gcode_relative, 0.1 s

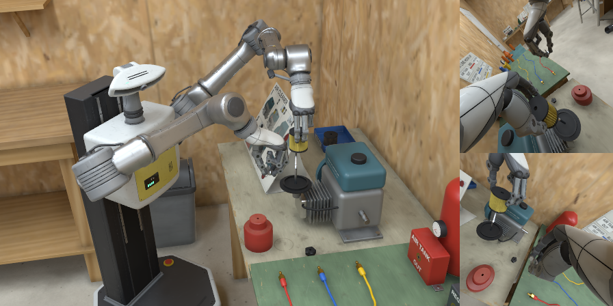R 602 -66 328, 0 0 -100, 78 63 0, 7, tips 16 36 134, 26 59 135, 6 60 135, -11 46 60. L 586 151 335, 1 0 -100, -58 82 0, 50, tips 13 -15 134, 26 -81 136, 7 -82 135, -11 -47 60. Base. Camera 1143 -1070 1045, -48 72 -50, 85 53 -5

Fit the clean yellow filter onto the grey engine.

T1 G91 G1 X0.0 Y0.0 Z0.0 A0.0 B0.0 C0.0 S0.0
T2 G91 G1 X-1.0 Y-1.2 Z-12.4 A0.0 B0.0 C0.0 S35.4
